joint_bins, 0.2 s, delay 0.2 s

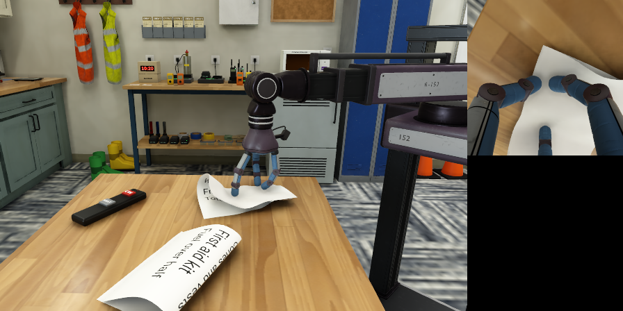R joints 28 58 58 0 -90 -84, 539 -262 917, 0 0 -100, 57 82 0, 54, tips 0 -14 147, 12 7 146, -68 39 147. Torso joints 683. Camera 1148 289 1260, -65 -69 -31, -73 68 1

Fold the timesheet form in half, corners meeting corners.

128 128 128 128 128 128 98 128 128 128 128 128 128 128 128 128 136
